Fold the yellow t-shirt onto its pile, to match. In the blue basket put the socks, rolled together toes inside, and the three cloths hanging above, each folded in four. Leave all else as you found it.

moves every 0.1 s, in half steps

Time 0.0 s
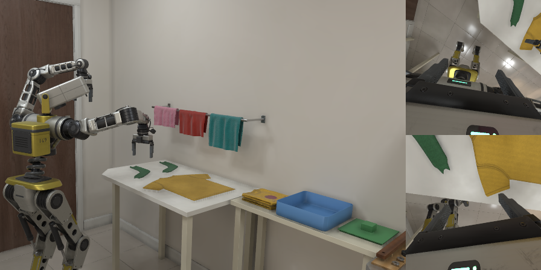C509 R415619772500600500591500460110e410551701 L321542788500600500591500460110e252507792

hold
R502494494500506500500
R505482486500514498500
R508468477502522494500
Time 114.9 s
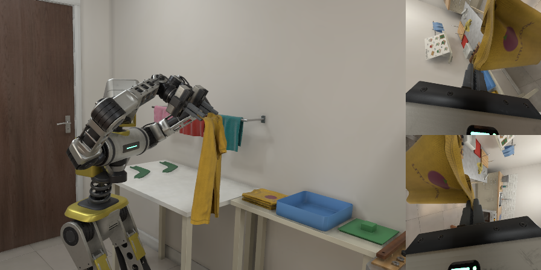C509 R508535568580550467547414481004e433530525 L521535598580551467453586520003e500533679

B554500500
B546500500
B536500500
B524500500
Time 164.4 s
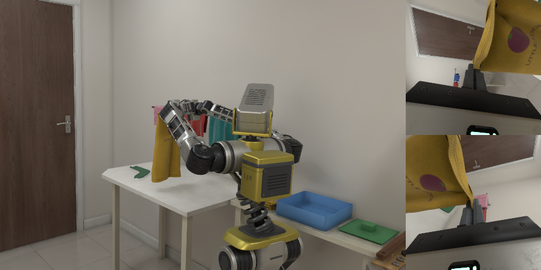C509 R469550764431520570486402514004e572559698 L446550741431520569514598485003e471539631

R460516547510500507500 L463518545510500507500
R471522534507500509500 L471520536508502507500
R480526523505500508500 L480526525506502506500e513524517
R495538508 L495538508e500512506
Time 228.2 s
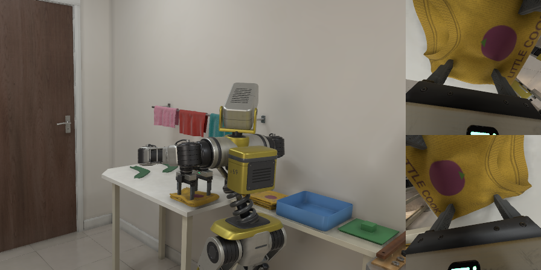C509 R505656725501600500430500571090e575585725 L484656704500600499570500429089e443589646

hold
hold
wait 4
R500504500 L500504500
R500506500 L500506500
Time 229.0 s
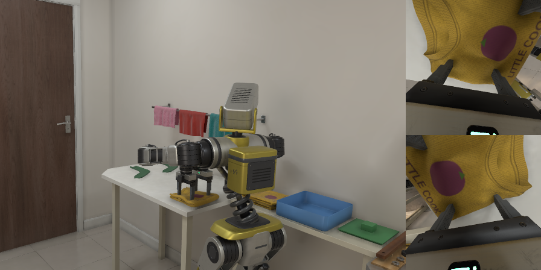C509 R505656725501600500430501571090e575585725 L484656704500600499571499429089e443590646

R500506500 L500506500
R500506500 L500506500
R500506500 L500506500
R500506500 L502506500
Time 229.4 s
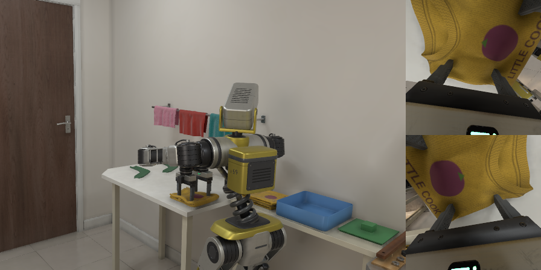C509 R505657725501600500430501571090e575586725 L484657704500600499570499429089e443590646

L502506500
R500504500 L500506500
R500506502 L500506500
hold
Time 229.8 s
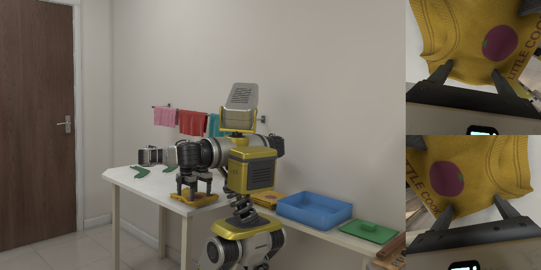C509 R505658725501600500430501571090e575586725 L484658704500600499570499429089e443591646

R502506500 L500504500
R504506498 L502504498
R511506493500502500500 L509504493500502500500
R519504485500504500500 L517504487500504500500
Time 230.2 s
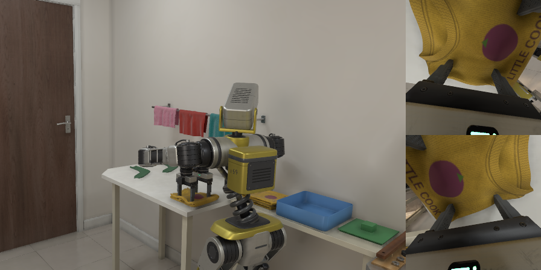C509 R506659725500600500430500571090e576586725 L485658703500600499570499429089e443591646

R528504478500504500500 L523504482500504500500
R532504476500504500500 L528504480500504500500
R534504476500504500500 L528504478500504500500
R532506476500504500500 L528504478500504500500
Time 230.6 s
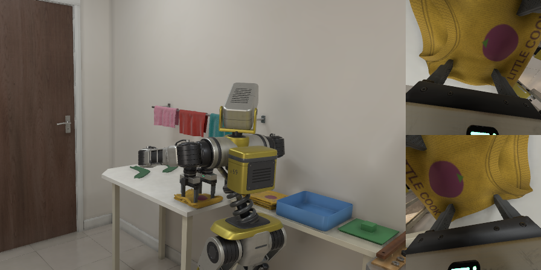C509 R512659720500600500432500573090e582586726 L490658699500600500568499427089e444592646

R528506480500504500500 L523504482500504500500
R521506484 L517504487
L509504493
L504504496
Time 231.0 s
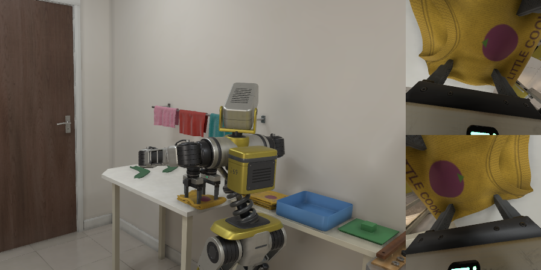C509 R516659717499600500433499575090e585586726 L494658697501600500567500425089e444592646

hold
hold
L500504498
R502498498 L500498498
R504474498 L500476498
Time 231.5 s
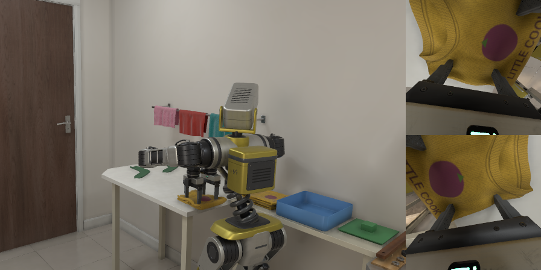C509 R516658717500600500433500575090e585586726 L494658697501600500567499425089e444592646

R506452496502498500490 L504452494502498504490
R511438491508496507490 L511438489509496509490
R522436480513496511486 L524438478515496513491
R541444461517496517500 L545446457519496517500
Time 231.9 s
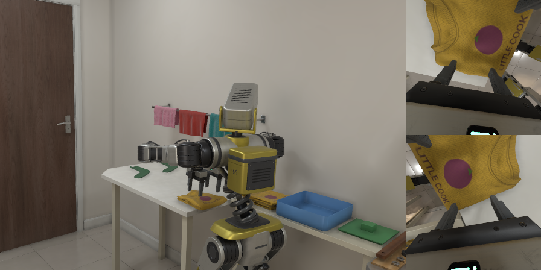C509 R520646714494600507432491573071e591581726 L497645693493600507568510428070e443586646

R554456446519496517491 L560458442519496519492
R554474446517498515500 L556476444515496515500e532480528
R539488459511498511500e537492491 L541490459509498511500
R520498477 L522498480
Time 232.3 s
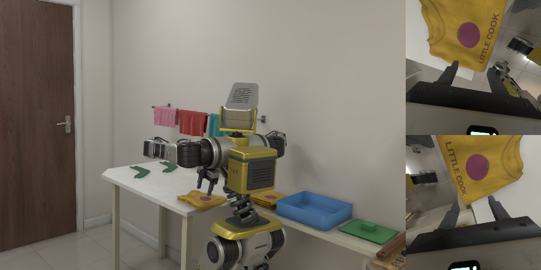C509 R529641704484597517432477570066e603579724 L508641683483597517568524431066e448582652

hold
L500502500500500498500
R500500502
L500500500500500500500
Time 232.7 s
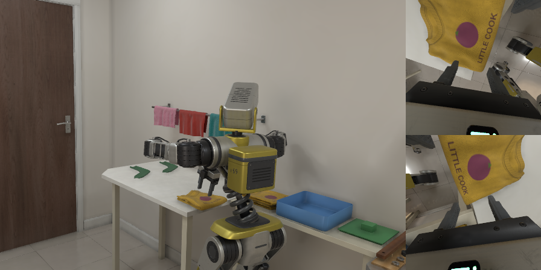C509 R530641704483597517432476569066e604578724 L508641682483597517568524431066e449582652

hold
R498500504 L498500504 B498500500
R496500506 L495500508 B496500500
R493500510 L493500510 B494500500
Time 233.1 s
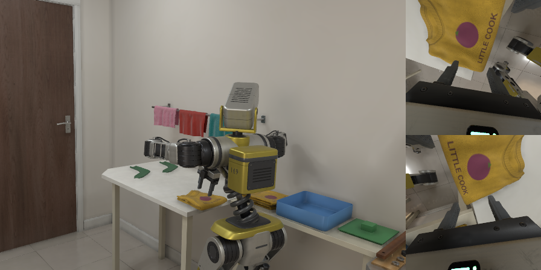C509 R530641704484597517432477569066e604578723 L508641682483597517568524431066e449582651

R491500511 L491500513 B492500500
R489500515 L489500517 B491500500
R489500519 L489500519 B489500500
R486500521 L486500521 B487500500
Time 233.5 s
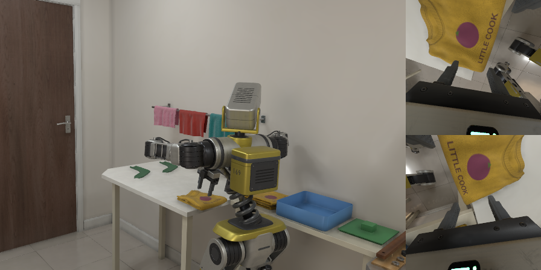C509 R530641704484597517432477570066e605578720 L508641683483597517568524431066e451581648

R484500523 L486500523 B486500500
R484500525 L484500525 B485500500
R484500527 L482500527 B484500500
R484500527 L482500527 B484500500
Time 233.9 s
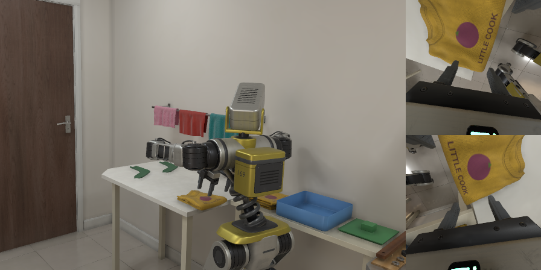C509 R530641704484597517432477570066e607578715 L508641683483597517568524431066e453581642

R484500527 L484500525 B484500500
R482500527 L484500527 B484500500
R482500525 L484500525 B485500500
R484500523 L484500523 B486500500
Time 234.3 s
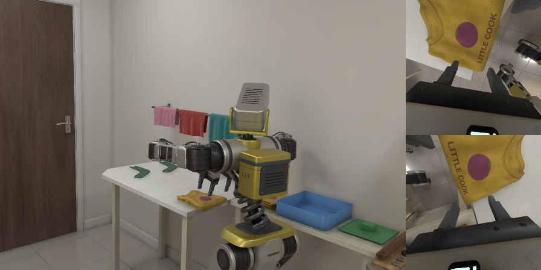C509 R530641703484597517432477569066e609578710 L508641682483597517568524431066e457581636

R486500523 L484500523 B487500500
R488500521 L486500521 B488500500
R489500517 L489500517 B489500500
R491500513 L491500513 B491500500
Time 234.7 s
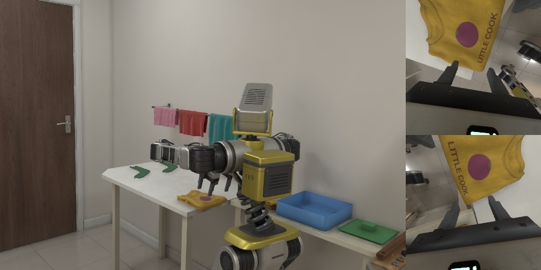C509 R530641703484597517432477569066e609578706 L508641682483597517568524431066e459581631

R493500512 L493500512 B493500500
R495500508 B496500500
R498500504 L500500504 B498500500
R498500502 L498500502
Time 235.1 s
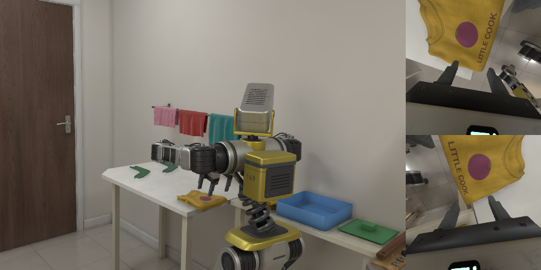C509 R530641703484597517432477570066e610578705 L509641682483597517568524431066e461581630

R496500502 B500500499
B500500497
R498500498 L498500498 B500500496
R498500498500498500500 L496500498500498500500 B500500494
